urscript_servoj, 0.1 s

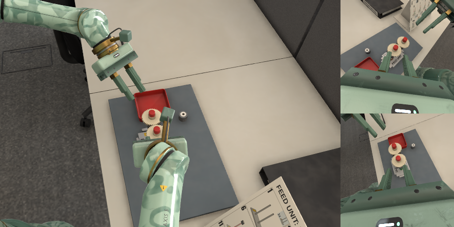R joints 40 31 -69 85 -129 41 -32, 476 -48 215, 33 62 -71, 89 -46 1, 31. L joints 45 29 -64 60 -86 57 -91, 512 111 213, 15 -76 -63, -97 -25 8, 32. Torso joints 504. Camera 264 -371 866, 35 46 -81, 82 -57 3
servoj([0.6972, 0.5355, -1.1958, 1.4877, -2.2492, 0.7171, -0.5544]) # right
rq_move(183) # right
servoj([0.7802, 0.5100, -1.1107, 1.0497, -1.5035, 0.9886, -1.5813]) # left
rq_move(182) # left
set_torso([0.504])

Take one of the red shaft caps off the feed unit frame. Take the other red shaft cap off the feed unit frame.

servoj([0.6766, 0.5279, -1.1742, 1.4943, -2.2982, 0.7101, -0.4864]) # right
servoj([0.8570, 0.4818, -1.1820, 1.0053, -1.5647, 1.0542, -1.6730]) # left
